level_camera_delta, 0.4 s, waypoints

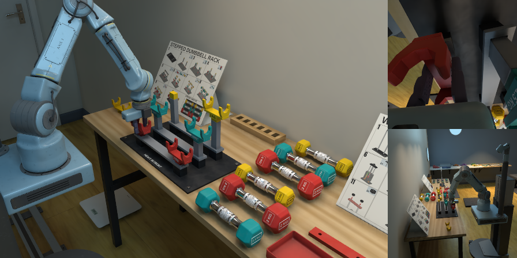R -207 668 1265, 1 100 0, 79 0 61, 28. Base. Camera 745, -1 47 88, 100 2 0

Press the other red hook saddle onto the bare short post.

R500511500500500500472 B500499500
